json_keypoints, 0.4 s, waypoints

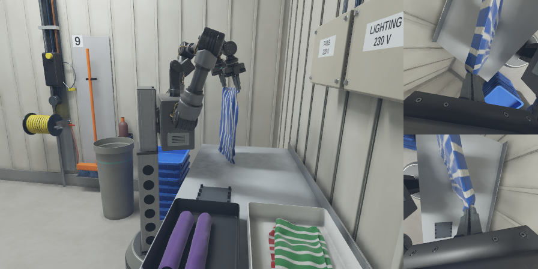R 375 -145 456, 30 0 -96, 96 0 30, 3. L 376 112 455, 29 0 -96, -96 0 -29, 2. Base. Camera -124 -1482 558, 21 94 -25, 98 -22 1
{"right": {"points": [339.7, -145.6, 570.2, 364.4, -145.1, 452.2, 386.1, -145.1, 458.9]}, "left": {"points": [340.7, 112.0, 569.8, 365.1, 111.6, 451.9, 386.1, 111.6, 458.2]}, "base": [0.0, 0.0, 0.000]}

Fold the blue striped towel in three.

{"right": {"points": [360.7, -145.7, 558.7, 384.2, -145.2, 440.4, 408.2, -145.2, 447.8]}, "left": {"points": [361.8, 111.8, 557.4, 387.2, 111.6, 439.7, 406.4, 111.6, 445.6]}}
